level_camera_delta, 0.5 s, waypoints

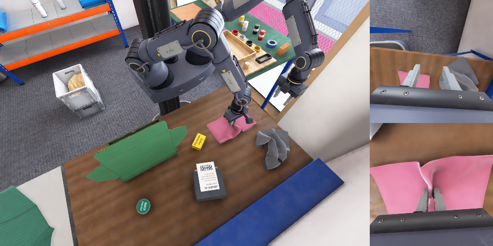R 223 770 460, 0 100 0, -87 0 -49, 12. L 440 643 512, -1 100 0, 52 0 -85, 50. Base. Camera 784, -4 86 52, 100 4 0

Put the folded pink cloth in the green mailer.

R498503500500500500494 L500500500 B500500500
